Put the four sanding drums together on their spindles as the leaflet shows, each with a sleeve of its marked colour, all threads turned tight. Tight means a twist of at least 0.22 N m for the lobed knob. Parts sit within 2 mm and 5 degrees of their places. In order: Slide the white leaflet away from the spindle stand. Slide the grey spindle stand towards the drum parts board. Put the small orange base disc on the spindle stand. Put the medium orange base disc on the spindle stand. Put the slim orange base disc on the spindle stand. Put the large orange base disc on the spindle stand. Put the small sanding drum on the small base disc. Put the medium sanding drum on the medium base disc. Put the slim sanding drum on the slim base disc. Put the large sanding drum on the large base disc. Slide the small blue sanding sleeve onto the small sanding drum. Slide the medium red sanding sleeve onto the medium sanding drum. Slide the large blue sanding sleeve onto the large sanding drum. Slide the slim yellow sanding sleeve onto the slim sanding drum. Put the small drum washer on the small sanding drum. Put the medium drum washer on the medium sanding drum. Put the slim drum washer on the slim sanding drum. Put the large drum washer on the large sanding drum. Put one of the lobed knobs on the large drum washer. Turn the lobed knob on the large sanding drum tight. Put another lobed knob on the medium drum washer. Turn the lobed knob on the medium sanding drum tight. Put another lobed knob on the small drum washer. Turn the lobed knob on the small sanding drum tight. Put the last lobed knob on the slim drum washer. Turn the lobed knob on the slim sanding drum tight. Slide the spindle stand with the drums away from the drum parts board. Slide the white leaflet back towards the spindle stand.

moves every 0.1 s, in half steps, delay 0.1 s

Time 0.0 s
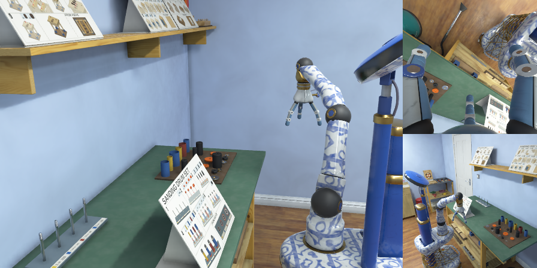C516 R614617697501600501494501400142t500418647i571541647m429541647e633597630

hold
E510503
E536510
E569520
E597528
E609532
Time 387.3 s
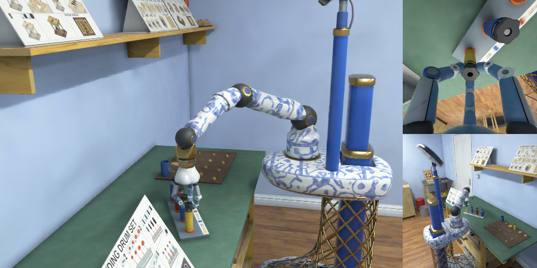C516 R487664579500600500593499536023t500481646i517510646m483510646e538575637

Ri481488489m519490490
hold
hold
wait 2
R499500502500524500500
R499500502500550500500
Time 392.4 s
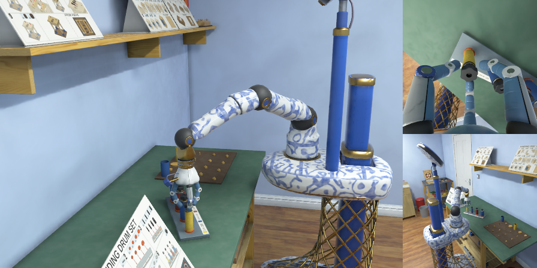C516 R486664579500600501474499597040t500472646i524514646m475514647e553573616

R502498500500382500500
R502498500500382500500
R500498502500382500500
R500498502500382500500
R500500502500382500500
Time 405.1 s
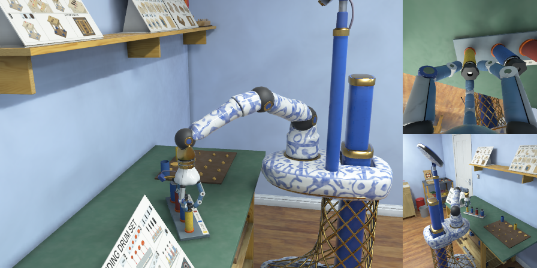C516 R487665579501600501532499595035t500475646i522512647m478513646e555575613

R500498500500406500500
R500498500500388500500t500499500
R500500502500384500500
R500500500500382500500
R500500500500382500500
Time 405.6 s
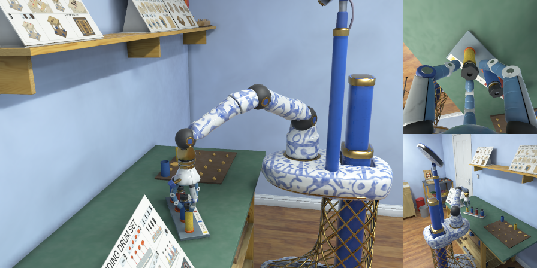C516 R487665579501600502445499583040t500472646i524514647m476514646e553573617

R500498500500382500500
R500498500500382500500
R500500502500382500500
R500500502500384498500
R500500500500384498500
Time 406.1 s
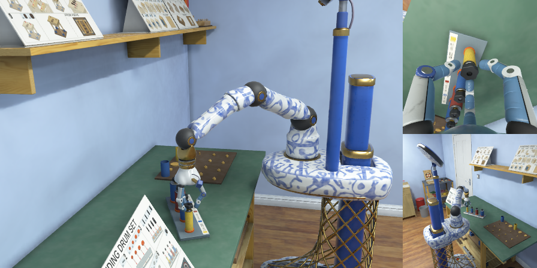C516 R487665579500600501401500489040t500472646i524514647m476514646e549571622

R500500500500382500500
R500500500500382500500
R500498500500382500500
R500500500500382500500
R500500502500382500500
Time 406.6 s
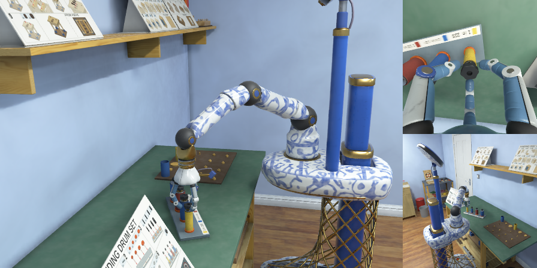C516 R487665579500600500464500407040t500472646i524514647m476514646e545571627

R500500502500382500500
R500500500500382500500
R500500500500382500500
R500498500500384500500
R500498500500384500500
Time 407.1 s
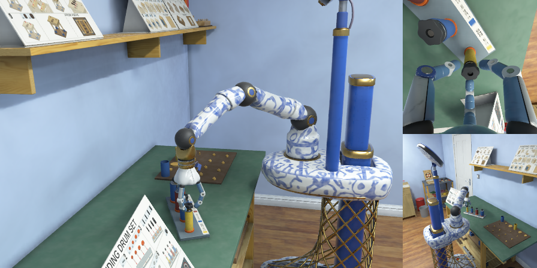C516 R487665579501600500566499425040t500472646i524514647m476514646e541573632

R500500500500382500500
R500500500500394500500t500505500i495498500m504498500
R500498500500418500500
R500500502500448500500t500505500i495497500
R500500500t500505500i496497500m504498500
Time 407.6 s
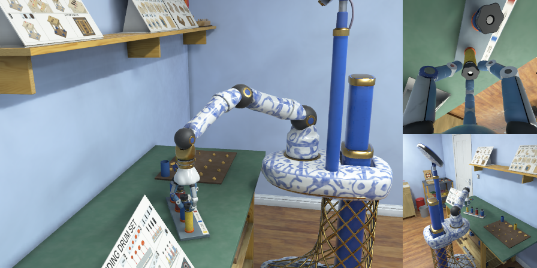C516 R487665579502600501600498506032t500476646i520512647m479512646e538576636

R502500500500508500500t500504500i497498500m504498500
R502500500500536500500i499499500m504498500
R500500500500566500500t500505498i491496496m506496497
R500500500500596500500t500511495i484492492m512492493
R500500500500612500500t500512494i482491491m514491492
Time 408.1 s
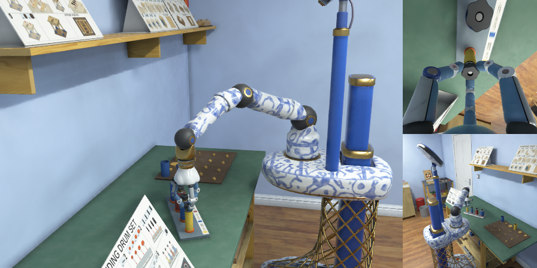C516 R487665579502600500597498476026t500480646i519510647m482511646e539575635

R500498500500618500500t500512494i482491491m514491492
R500498500500618500500t500513493i481490489m516490491
R500498500500618500500t500514493i479490488m517489490
R500498500500618500500t500515493i479489488
R500498498500618500500t500517492i477488486m520488488
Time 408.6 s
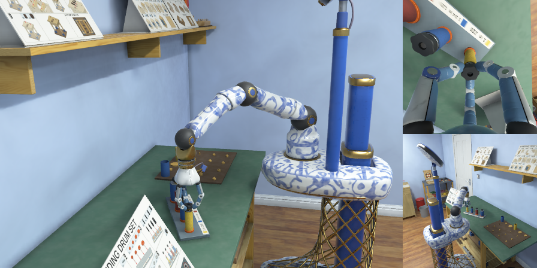C516 R487665579501600500525500403024t500481646i518509646m483510645e542573631

R500498498500618500500i476488486m520488488e520494472
R500498498500618500500
R500498498500618500500
R498498500500618500500i478489487
R498498500500618500500
